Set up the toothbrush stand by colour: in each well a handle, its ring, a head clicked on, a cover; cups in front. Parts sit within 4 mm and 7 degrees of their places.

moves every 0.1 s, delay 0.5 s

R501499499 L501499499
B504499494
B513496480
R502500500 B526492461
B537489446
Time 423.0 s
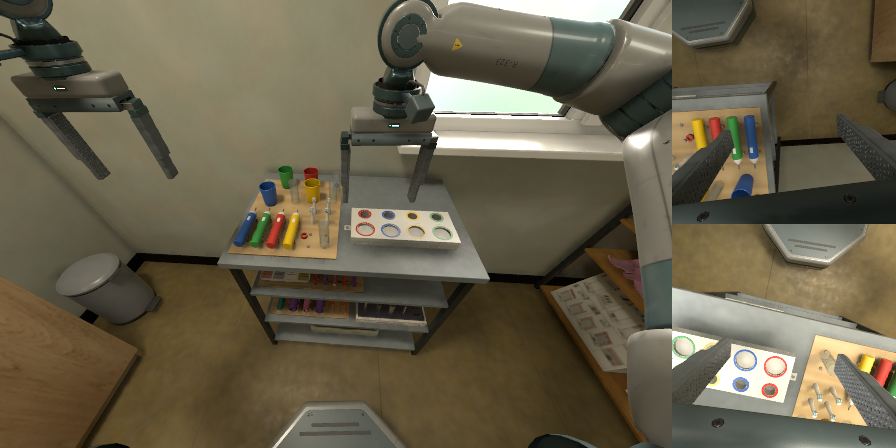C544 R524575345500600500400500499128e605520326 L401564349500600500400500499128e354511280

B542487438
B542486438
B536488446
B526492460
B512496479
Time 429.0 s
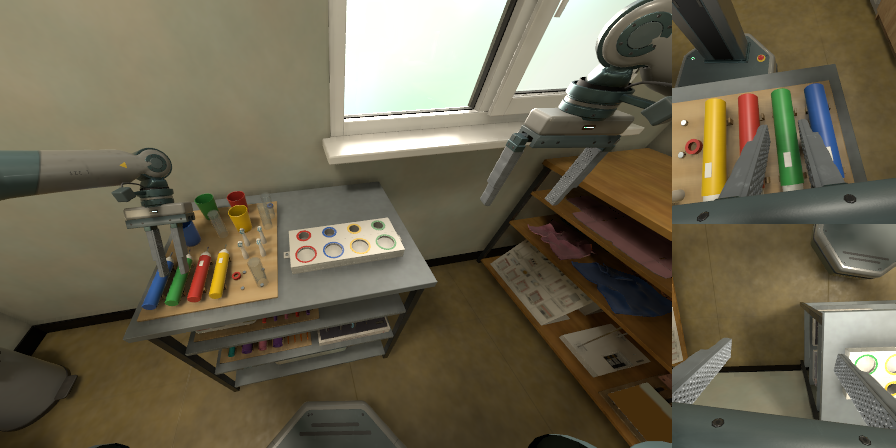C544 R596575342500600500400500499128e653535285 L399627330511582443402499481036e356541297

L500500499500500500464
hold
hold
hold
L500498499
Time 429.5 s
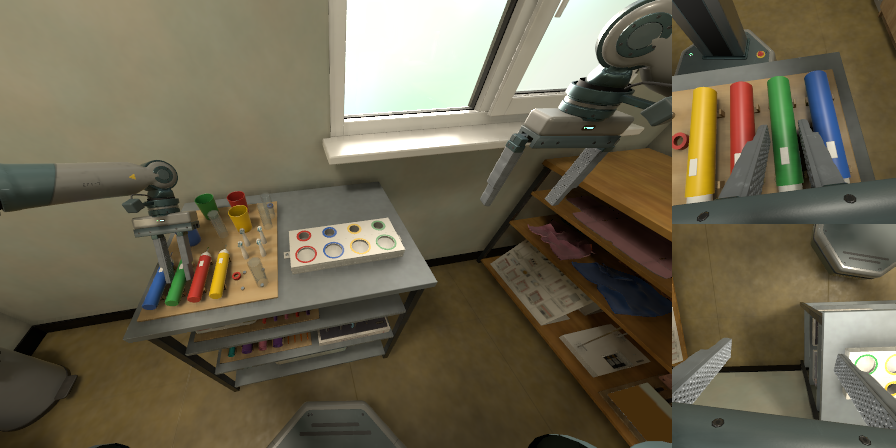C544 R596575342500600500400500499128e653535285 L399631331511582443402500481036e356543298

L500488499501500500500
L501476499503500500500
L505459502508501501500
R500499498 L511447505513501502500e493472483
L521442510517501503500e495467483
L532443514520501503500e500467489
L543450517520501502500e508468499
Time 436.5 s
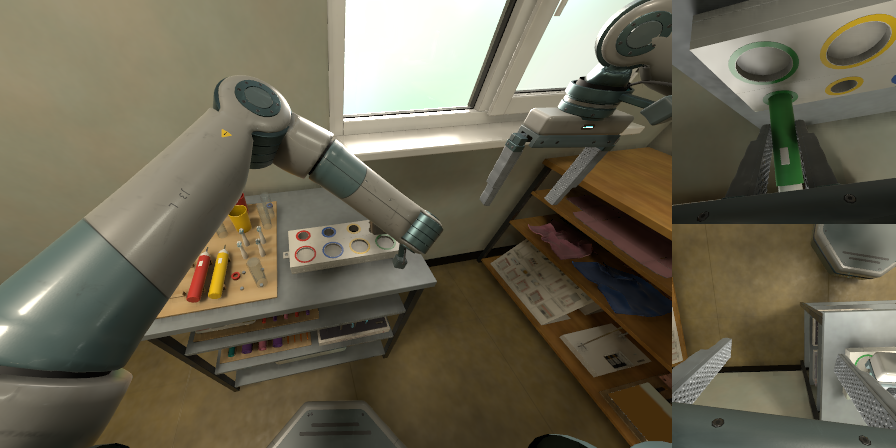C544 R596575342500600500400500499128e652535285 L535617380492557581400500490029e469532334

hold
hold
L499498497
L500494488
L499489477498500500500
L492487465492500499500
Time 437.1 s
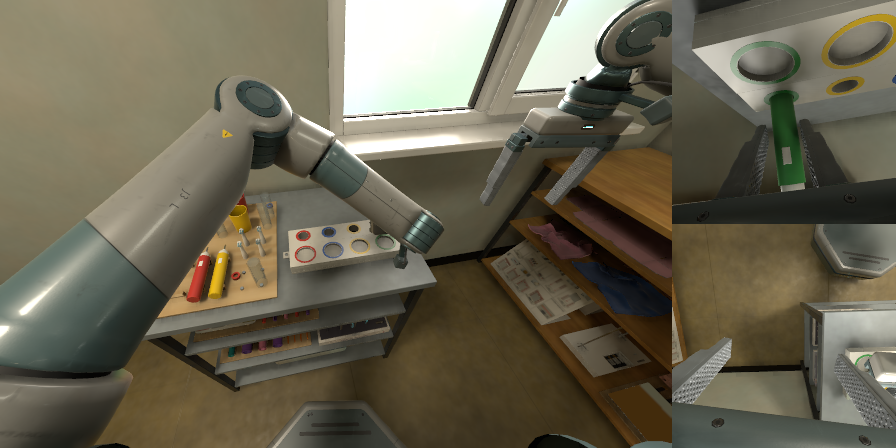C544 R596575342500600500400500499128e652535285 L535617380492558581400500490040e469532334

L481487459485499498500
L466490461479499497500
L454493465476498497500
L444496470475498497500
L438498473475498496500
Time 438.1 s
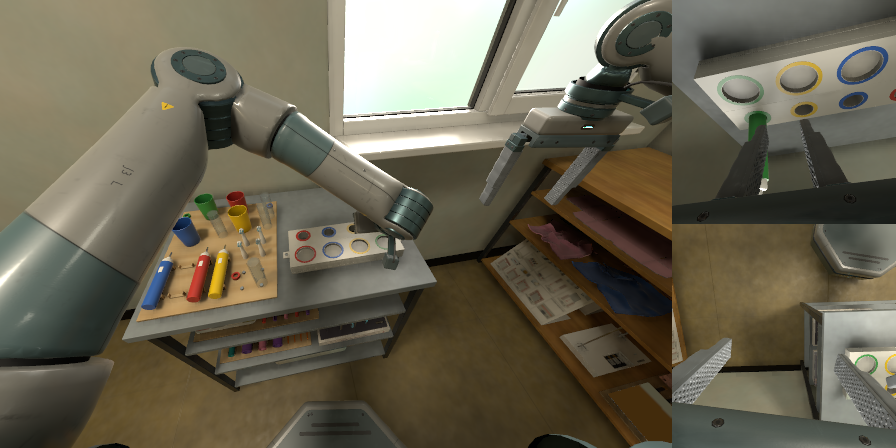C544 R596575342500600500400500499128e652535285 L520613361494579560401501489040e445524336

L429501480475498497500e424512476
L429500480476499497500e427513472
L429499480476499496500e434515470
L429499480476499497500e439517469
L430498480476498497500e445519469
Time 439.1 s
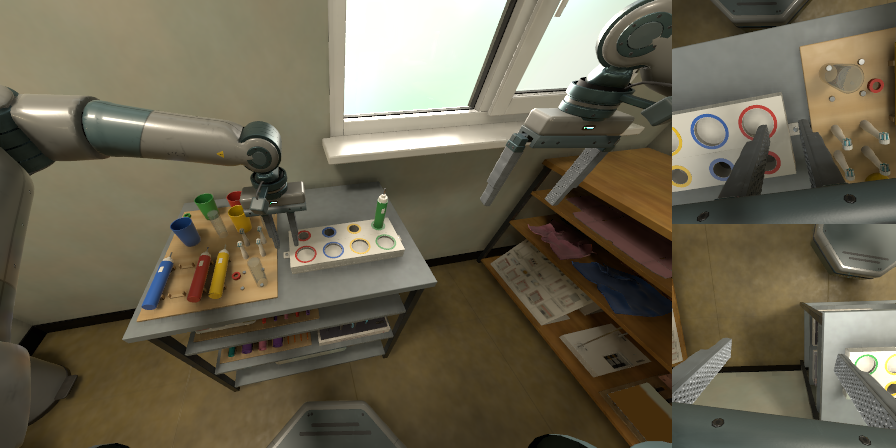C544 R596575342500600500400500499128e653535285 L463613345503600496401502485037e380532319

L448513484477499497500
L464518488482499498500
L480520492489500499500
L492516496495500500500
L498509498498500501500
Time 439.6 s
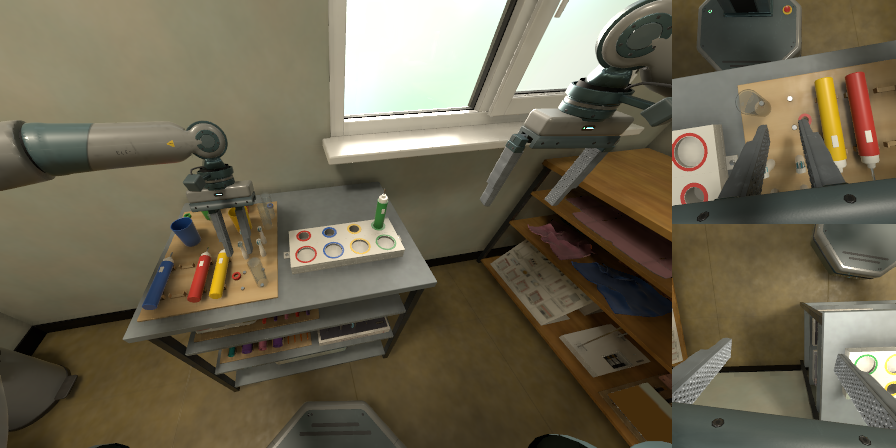C544 R596575342500600500400500499128e653535285 L433614337509591459402501482034e365540308

hold
hold
L500499499
hold
hold
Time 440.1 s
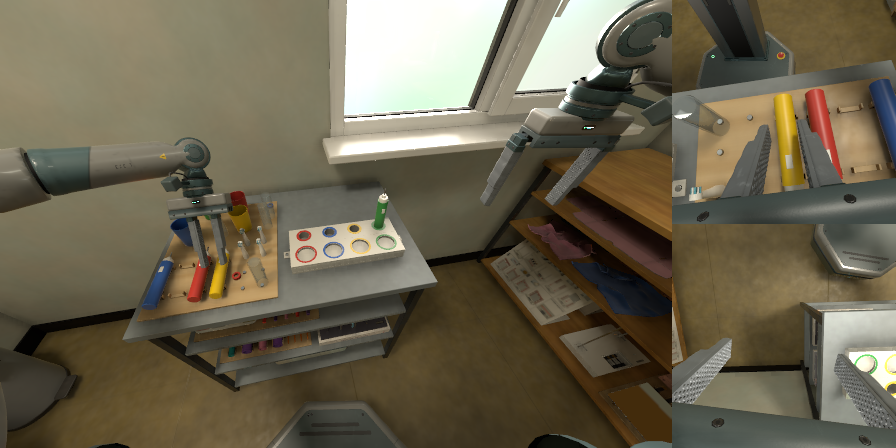C544 R596575342500600500400500499128e653535285 L423621334511582444402501481034e364547307

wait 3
L500510501500500500503
L499521502
L499528502e506512507
L499527501
L500518500
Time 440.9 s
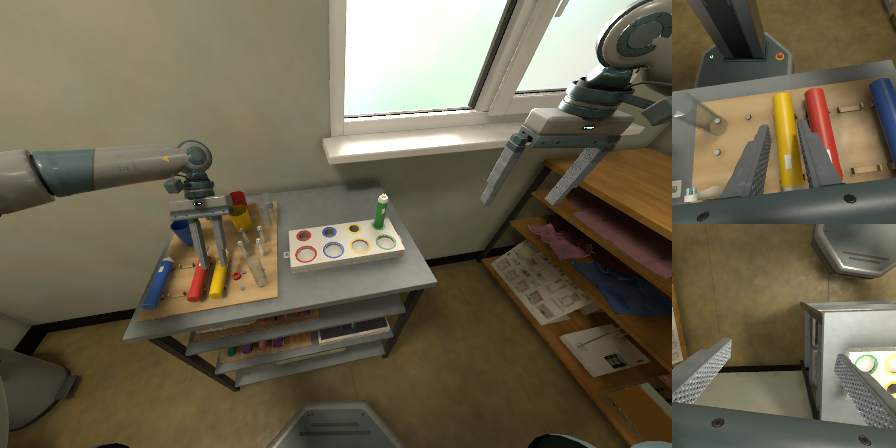C544 R596575342500600500400500499128e653535285 L423621334511582444402500481034e364547308

L499510499
hold
hold
hold
L500499499500500500463
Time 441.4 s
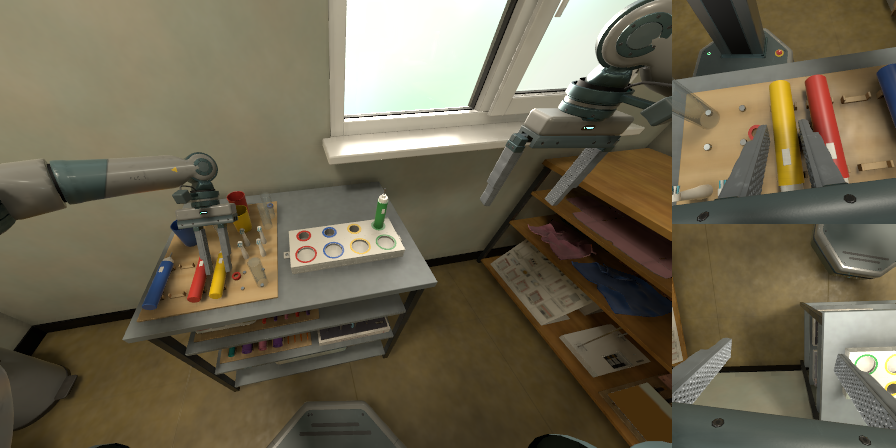C544 R596575342500600500400500499128e653535285 L423630335511582443402499481037e365551309

hold
hold
hold
L500493499501500500500
L500482499502500500500
L501467501506501501500
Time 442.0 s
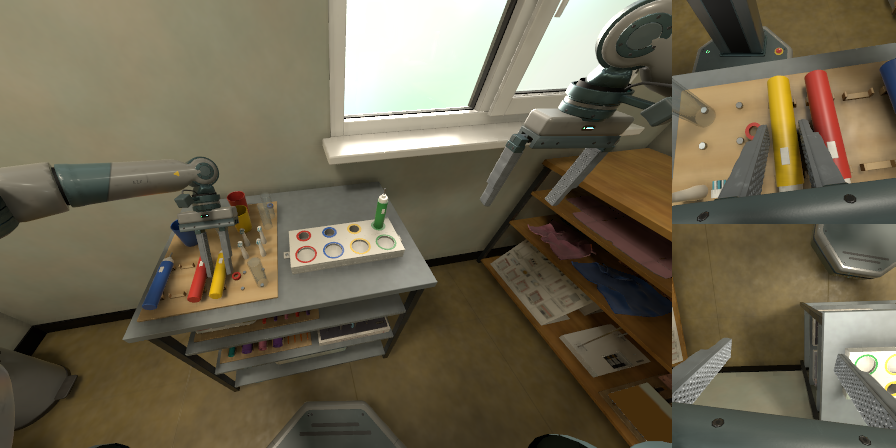C544 R596575342500600500400500499128e653535285 L423631335511582444402500481029e365551309

L503454505512501502500
L507447509518501503500e491466486
L512446514522501503500e493462486
L519452520524501503500
L528461527524501503500
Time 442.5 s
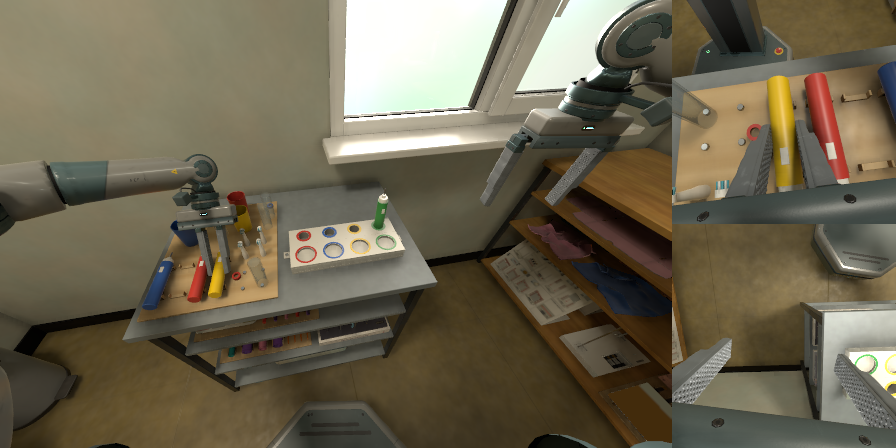C544 R596575342500600500400500499128e653535285 L423627335510583445402500481029e364549308

L538472533524501503500
L547483538523501503500
L555490539524502503500e535482528
L561494536524502503500e541482531
L565494532525502503500e544482531
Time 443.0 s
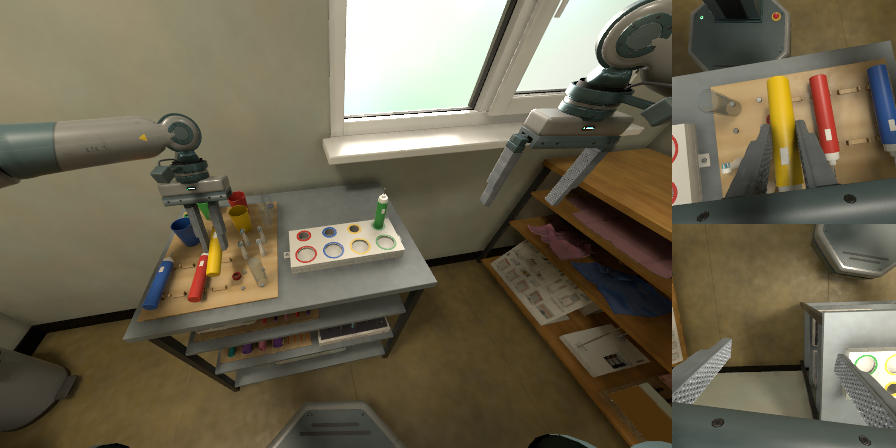C544 R596575342500600500400500499128e653535285 L429607342506596472402501483029e362535304

L567494528525501503500e548483531
L568494525524501502500e553485531
L568494522524501502500
L569493520524502502500
L569492518524502503500
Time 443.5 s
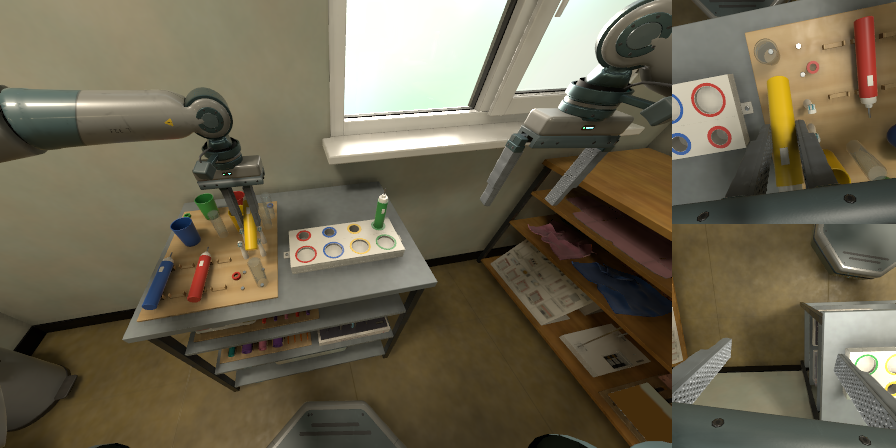C544 R596575342500600500400500499128e653535285 L451602357500600506401501485029e376527314

L569492518524502503500
L568494517524501503500
L565496516525501503500e579497519
L562500515525501503500e579502516
L556506514525502503500e575509513
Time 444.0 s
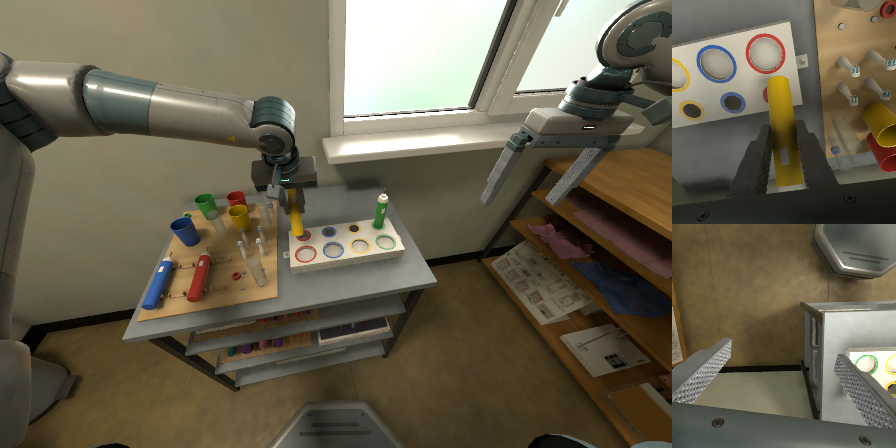C544 R596575342500600500400500499128e653535285 L482600368496591542401501488029e400520326

L548513512525502503500e571519511
L535521508521502503500e560524508
L520525505515501502500
L508521502
L501513500504500500500
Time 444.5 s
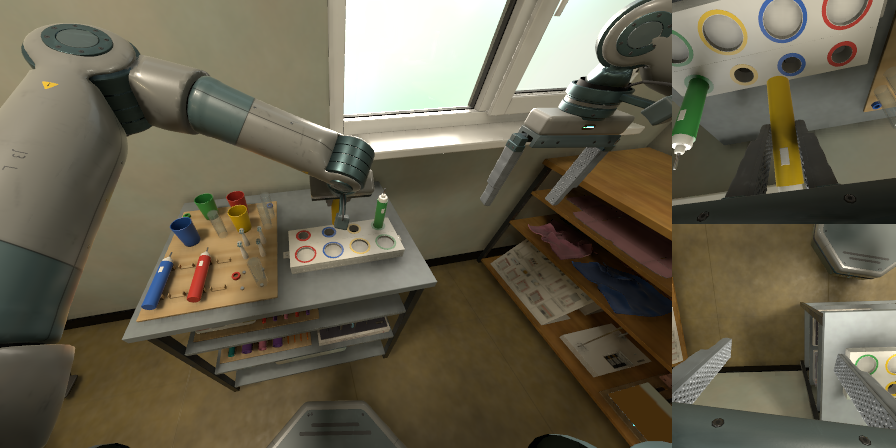C544 R596575342500600500400500499128e652535285 L506599374493573568401500489029e432519334

hold
hold
hold
hold
hold
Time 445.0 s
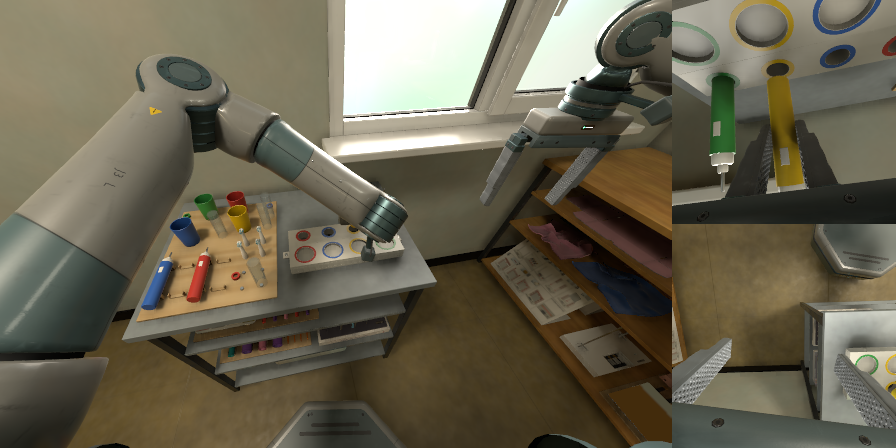C544 R596575342500600500400500499128e652535285 L515608377492558581400500491029e448527336

hold
L497499499
hold
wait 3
L499504498
L499509497
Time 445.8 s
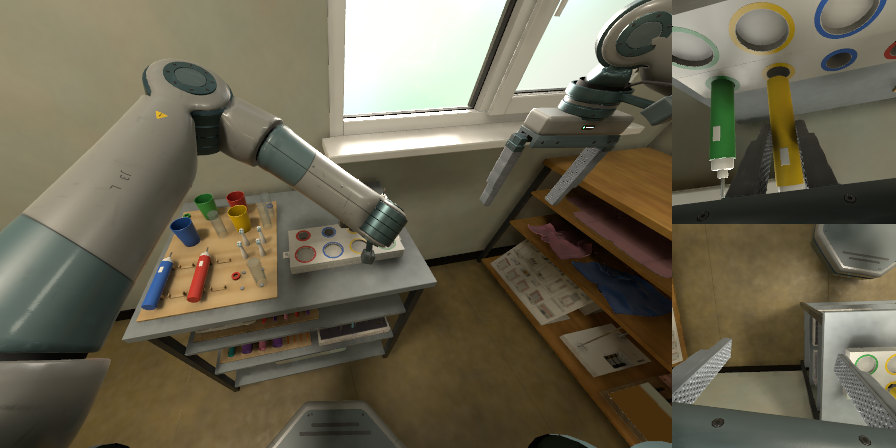C544 R596575342500600500400500499128e652535285 L515608377492557582400500491029e448528337

L499516497
L500518498
L500519499
L499517499
L499511499
hold
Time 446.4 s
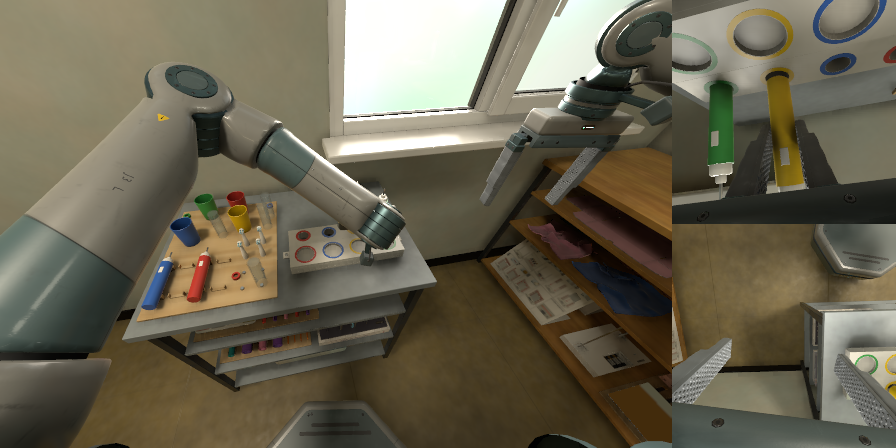C544 R596575342500600500400500499128e652535285 L515611376492557582400500490029e449530337

hold
hold
L499499499500500500511
hold
L499498497
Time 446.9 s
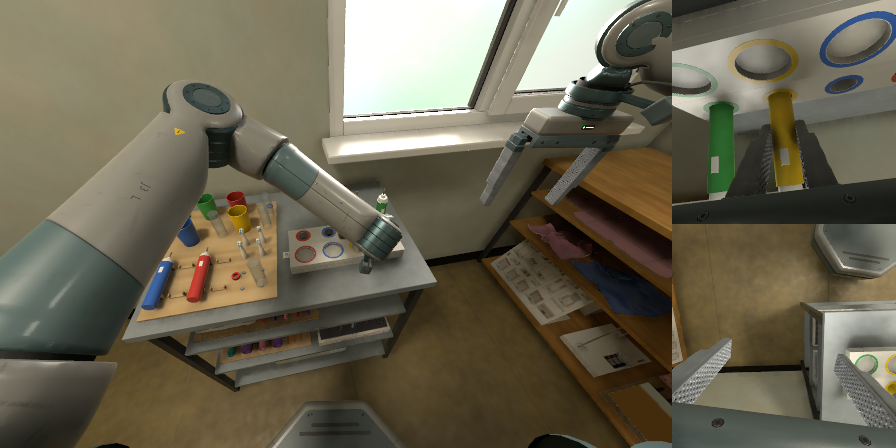C544 R596575342500600500400500499128e652535285 L515618376492557582400500491029e450535338

L500494488
L500489476498500499500
L492484462491500498500
L481481455484499498500
L463481456479499497500
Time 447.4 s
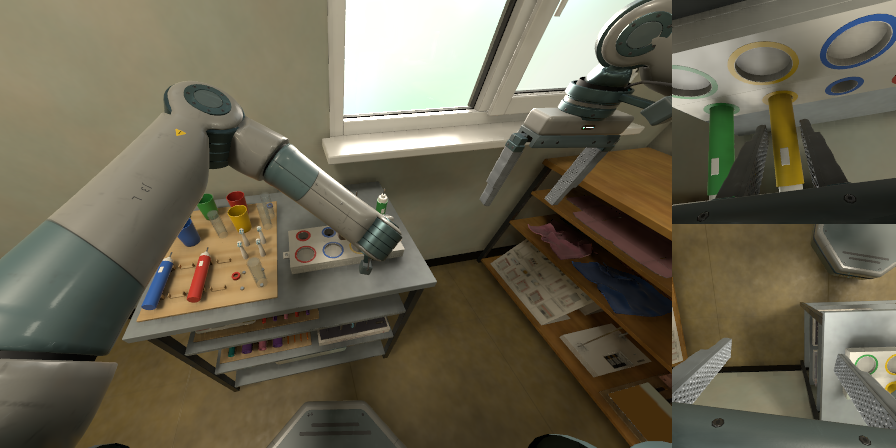C544 R596575342500600500400500499128e652535285 L515618376492557582400500491040e450535338

L448483462477499497500
L437486470477499497500
L431489476477498497500
L429492479477498497500
L428494481477498497500
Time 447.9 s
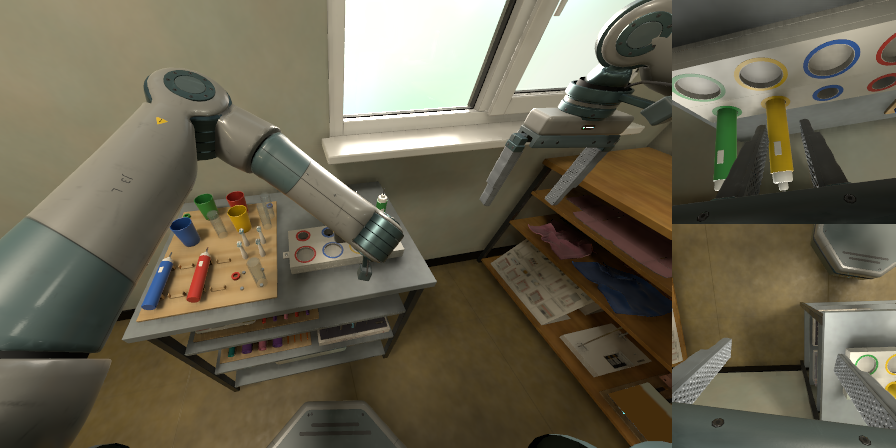C544 R596575342500600500400500499128e652535285 L508611361493570571401501490040e443528337

L428497481478499497500
L428499481478499497500e416505461
L429501480478499497500e422508458
L429501480478499497500e429511456
L429503480479499497500e436515455
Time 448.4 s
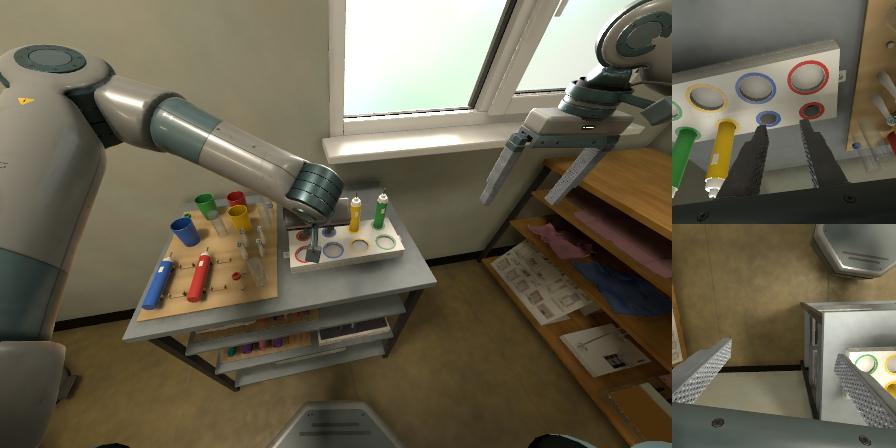C544 R596575342500600500400500499128e653535285 L484608353495588548401501488040e406523330

L429504481479498497500e442517455
L429505481479498497500e450520457
L429504481478499497497e457519459
L429504480478499498500e463518462
L429504480479499498500e470517466
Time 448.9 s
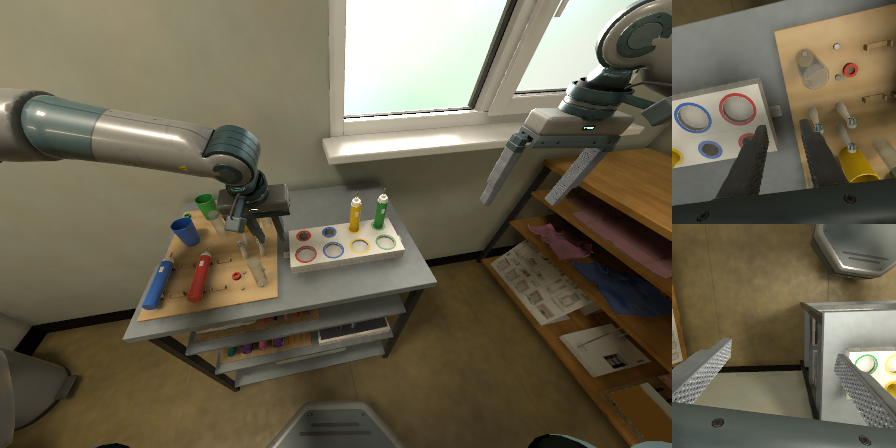C544 R596575342500600500400500499128e653535285 L452609345500599516401502486040e374527313

L430504480479499498500e475516470
L429504481479499498500e480517475
L430505481478499498500e486515482
L431508481477499498500e489515486
L435513481477499498500e495514495
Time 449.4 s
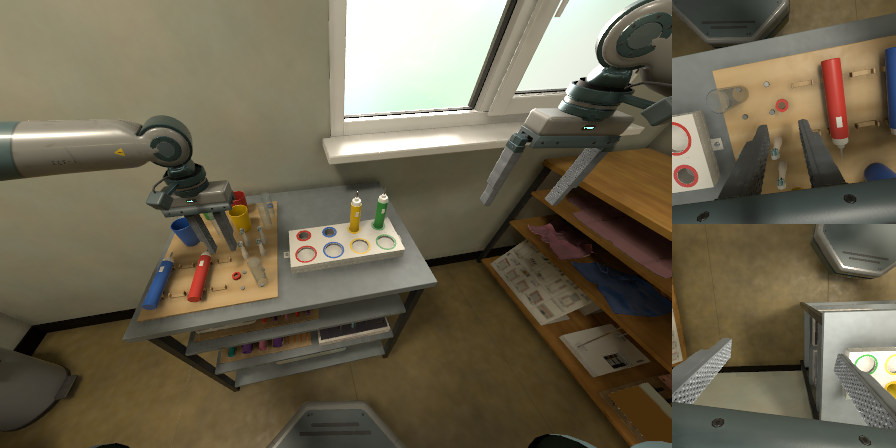C544 R596575342500600500400500499128e653535285 L426610338504599488401502484037e355534295

L442518483478500498500
L459522488483500499500
L477523493489500500500
L491517497
L498508499498500501500
